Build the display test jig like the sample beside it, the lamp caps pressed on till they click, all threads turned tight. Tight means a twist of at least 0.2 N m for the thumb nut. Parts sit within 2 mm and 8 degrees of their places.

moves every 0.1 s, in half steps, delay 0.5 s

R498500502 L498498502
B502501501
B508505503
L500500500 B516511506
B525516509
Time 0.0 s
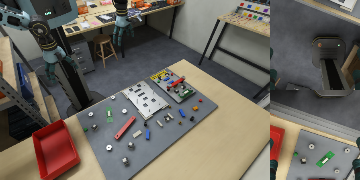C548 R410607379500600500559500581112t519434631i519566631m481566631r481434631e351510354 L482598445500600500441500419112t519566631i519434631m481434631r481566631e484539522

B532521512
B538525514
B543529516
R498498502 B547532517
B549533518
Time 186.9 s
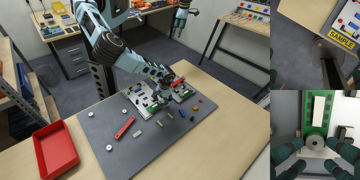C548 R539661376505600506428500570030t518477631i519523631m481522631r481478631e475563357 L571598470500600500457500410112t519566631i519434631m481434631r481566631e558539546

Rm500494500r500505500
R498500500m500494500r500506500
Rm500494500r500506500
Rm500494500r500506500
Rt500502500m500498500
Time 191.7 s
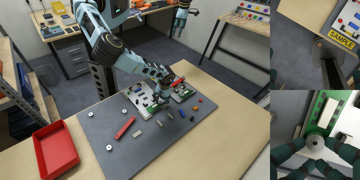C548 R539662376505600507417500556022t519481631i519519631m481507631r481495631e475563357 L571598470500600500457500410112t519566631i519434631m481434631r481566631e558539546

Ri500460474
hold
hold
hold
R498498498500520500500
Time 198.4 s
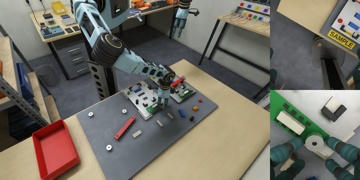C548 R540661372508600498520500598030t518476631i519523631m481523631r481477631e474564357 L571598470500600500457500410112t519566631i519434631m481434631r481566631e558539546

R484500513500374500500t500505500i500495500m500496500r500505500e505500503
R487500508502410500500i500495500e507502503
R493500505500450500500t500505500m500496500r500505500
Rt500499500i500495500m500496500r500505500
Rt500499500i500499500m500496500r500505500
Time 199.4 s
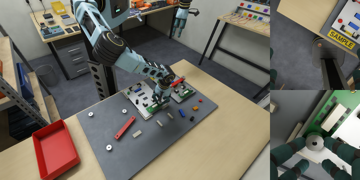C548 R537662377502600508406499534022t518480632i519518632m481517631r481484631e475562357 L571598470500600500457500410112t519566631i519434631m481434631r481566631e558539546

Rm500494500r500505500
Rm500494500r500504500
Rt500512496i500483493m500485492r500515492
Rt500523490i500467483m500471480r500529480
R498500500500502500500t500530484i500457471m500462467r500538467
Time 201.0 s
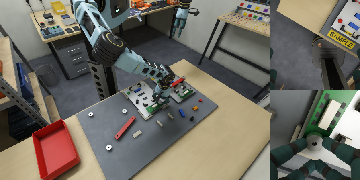C548 R538662377504600507414500550017t518483630i519516631m481505630r481496630e475563357 L571598470500600500457500410112t519566631i519434631m481434631r481566631e558539546

R500498500500518500500
R502498500500532500500
R502498500500530500500
R500498500
hold
hold
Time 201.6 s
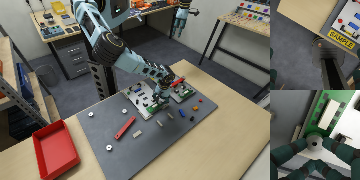C548 R538662376504600507414500552017t518483630i519516631m481505630r481496630e475563357 L571598470500600500457500410112t519566631i519434631m481434631r481566631e558539546

hold
Rt501515494i499476489m500479487r500521487
R498496500t501500500i500501500m500499500r500499500
Rt500498500i500502500m500502500r500498500
Rt500496500i500504500m500504500r500496500
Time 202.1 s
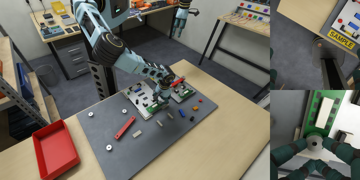C548 R539662376505600507422499563017t517483630i519516631m481505630r481496630e475563357 L571598470500600500457500410112t519566631i519434631m481434631r481566631e558539546

Rt500492500i500507500m500514500r500487500
Rt501491500i500508500m500515500r500485500
R498498502t501495500i500504500m500513500r500486500
Rt501502500i500500499m500508500r500492500
R496486501500502500500t500502500i500500499m500506500r500494500
R493464495500506500500i500501500
R476454477500526500500i500501500
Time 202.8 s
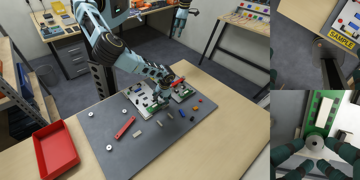C548 R539661376505600507423499564030t517476631i519522631m481513631r481488631e475563357 L571598470500600500457500410112t519566631i519434631m481434631r481566631e558539546

R452462451500554500500e449470470
R425478423500584500500
R403490400500606500500
R387496386500620500500
R378498380498628500500
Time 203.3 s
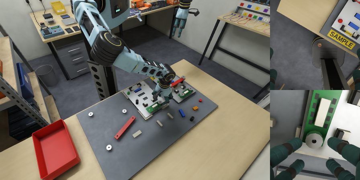C548 R538658376505600507425500566034t518475631i519525631m481525631r481475631e474562356 L571598470500600500457500410112t519566631i519434631m481434631r481566631e558539546

R373498376498630500500
R369500377498630500500
R368498379500630500500
R364498382500630502500
R362498384500630502500
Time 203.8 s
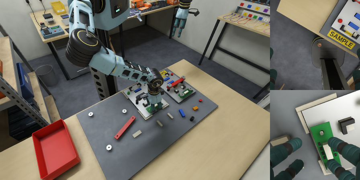C548 R522654357509600502482500598035t518475631i519525631m481525631r481475631e457556348 L571598470500600500457500410112t519566631i519434631m481434631r481566631e558539546

R359498387498630502500
R360498393498628500500
R365498400498622500500
R386510419498602500500
R420532444498572500500
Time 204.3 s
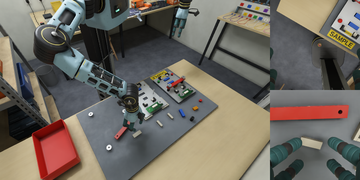C548 R495655330506600494570500572035t518475631i519525631m481526631r481475631e434553347 L571598470500600500457500410112t519566631i519434631m481434631r481566631e558539546

R453540469498542500500
R478530487
hold
hold
hold
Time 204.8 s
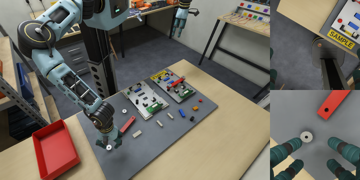C548 R468656308500600492600500494035t518475631i519525631m481526631r481475631e423550349 L571598470500600500457500410112t519566631i519434631m481434631r481566631e558539546

hold
R500498502
hold
hold
hold
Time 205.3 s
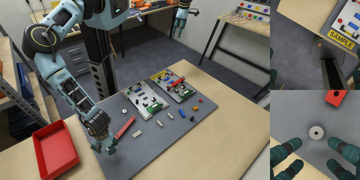C548 R464661305498600491598500481035t518475631i519525631m481526631r481475631e425552349 L571598470500600500457500410112t519566631i519434631m481434631r481566631e558539546

hold
R501496504
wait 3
R500510502
R502524500
R502536500
R502542500t500504500i500496500m500495500r500504500
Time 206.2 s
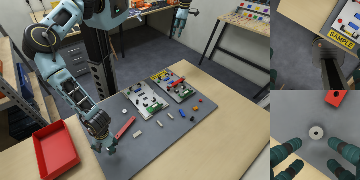C548 R464660305498600491598500481035t518475631i519525631m481526631r481475631e425552349 L571598470500600500457500410112t519566631i519434631m481434631r481566631e558539546

R500536502
R498526502500500500500m500495500r500504500
R498514502t500504500i500496500m500495500r500504500
Ri500496500m500495500r500504500
Rt500504500i500496500m500495500r500504500
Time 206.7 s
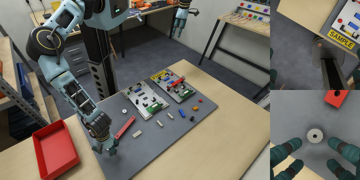C548 R464665305498600491598500481035t518475631i519525631m481525631r481475631e428554349 L571598470500600500457500410112t519566631i519434631m481434631r481566631e558539546

Rt500499500i500501500m500495500r500504500
Rm500495500r500504500
Rm500495500r500504500
Rm500495500r500504500
Rt500499500m500495500r500504500
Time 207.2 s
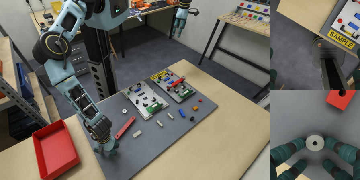C548 R465670305498600492598500481024t518480631i519520631m481518631r481481631e431558348 L571598470500600500457500410112t519566631i519434631m481434631r481566631e558539546

Rm500495500r500504500
Rm500495500r500504500
Rm500495500r500499500
Rt500503500i500495499m500496498r500504499
Rt500509497i500485495m500488493r500513494
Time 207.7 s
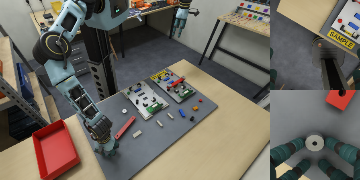C548 R465670305498600492598500481026t518479631i519521631m481511631r481486631e431558348 L571598470500600500457500410112t519566631i519434631m481434631r481566631e558539546

Rt500504500i500496500m500499500r500504500
Rt500499501i500502501r500503501
hold
R501488504r500504500
R501474504t500505498i500493498m500494497r500506497
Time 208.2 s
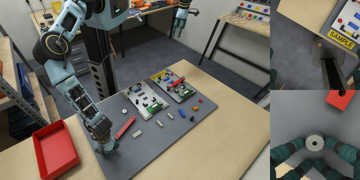C548 R465670305498600492598500481025t518479631i519520631m481505630r481489630e431558348 L571598470500600500457500410112t519566631i519434631m481434631r481566631e558539546

R515448516t500512496i500483494m500484492r500515492
R538422538t500517493i500475489m500477486r500522486
R569420568t500502501i500498501m500499500r500503500
R598440594t500498503i500503504
R617468611t500497504
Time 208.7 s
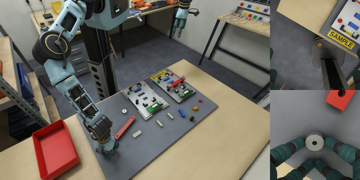C548 R465669305498600492598500482025t518479631i519521631m481506631r481492632e431557348 L571598470500600500457500410112t519566631i519434631m481434631r481566631e558539546

R628486619t500501502i500501503
R630496621t500504500i500497501e571522489
R631498623t500505500i500496500e588524490
R629496623t500505500i500495500e600526494
R627498624t500505500i500496500e608528501
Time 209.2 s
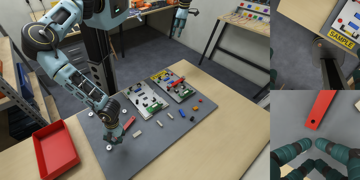C548 R476656316498600491598500481006t518487630i519509629m481506631r481493632e425551349 L570598470500600500457500410112t519566631i519434631m481434631r481566631e558539546

R612502610t501503499i500495498m500492497r500508497
R591510589t501509495i500485493m500483492r500517492
R560514559t500504498i500493497m500491497r500509497
R532514533t500503499i500495498m500493497r500507497
R510510515t500502499i500496498m500494497r500506497
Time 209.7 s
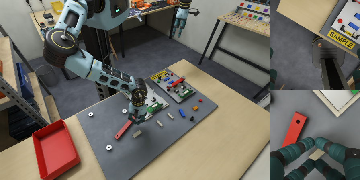C548 R504655342498600491598501481000t518492631i519507631m481506632r481493632e440556347 L571598470500600500457500410112t519566631i519434631m481434631r481566631e558539545

Rm500494497
hold
R498500500
Ri500496498m500495497r500506497
Rt500502499
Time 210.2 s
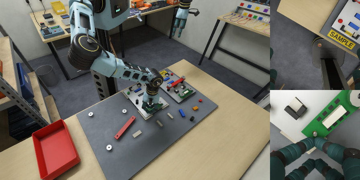C548 R519658357498600491598501481000t519493631i519506631m481506632r481494632e456561349 L571598470500600500457500410112t519566631i519434631m481434631r481566631e558539546

hold
Rr500505497
R496498501
R496500499m500495498
Rr500505498
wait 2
R489498494t500502499i500497498m500496498r500504498
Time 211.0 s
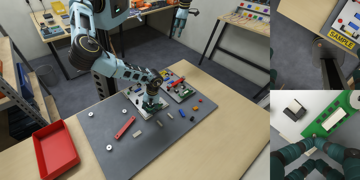C548 R519658357498600492598500481000t519493631i519506631m481506631r481494631e457561350 L571598470500600500457500410112t519566631i519434631m481434631r481566631e558539546

R475498480t500497500i500503499m500502499r500498499
R442498451t500487500i500513500m500514500r500487500
R413498423t500481500i500520500m500521500r500479500
R387498400i500518501
R373498386r500488500
R368498381t500497500m500505500
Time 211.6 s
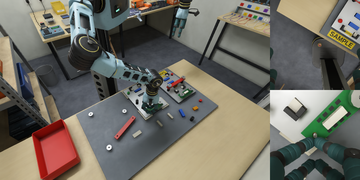C548 R518658357498600492598500481000t519493631i519506631m481506631r481493631e456561349 L571598470500600500457500410112t519566631i519434631m481434631r481566631e558539546

R368498381i500502500r500499500
R368498381
R370498383
R377498390m500499500r500501500
R392498404
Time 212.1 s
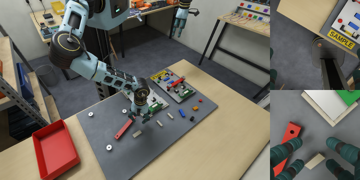C548 R501658340498600492598500482034t519474631i519524631m481525631r481474631e440557347 L571598470500600500457500410112t519566631i519434631m481434631r481566631e558539546

R422506431t500501500i500499500
R453516459r500501500
hold
R493508495
hold
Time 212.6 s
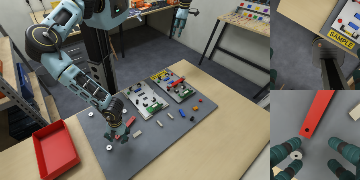C548 R475658314498600492598500481036t519474631i519526631m481527631r481473631e426552349 L571598470500600500457500410112t519566631i519434631m481434631r481566631e558539546

hold
hold
hold
hold
R501498506
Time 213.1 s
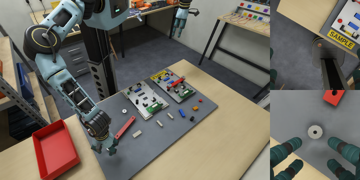C548 R464661305498600492598500481035t519475631i519525631m481526631r481474631e426553349 L571598470500600500457500410112t519566631i519434631m481434631r481566631e558539546

hold
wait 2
R500510502
R500524502
R501536504e530516495
R498542502t500504500i500495500m500495500r500505500
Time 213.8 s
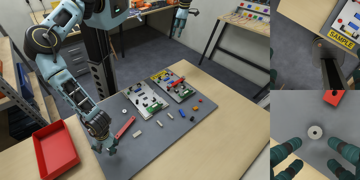C548 R465661305498600492598500482035t519475631i519525631m481526631r481474631e426553349 L571598470500600500457500410112t519566631i519434631m481434631r481566631e558539546

R500534502
R498526502t500504500i500495500m500495500r500505500
R498514502t500504500i500495500m500495500r500505500
Rt500504500i500495500m500495500r500505500
Rt500504500i500495500m500495500r500505500
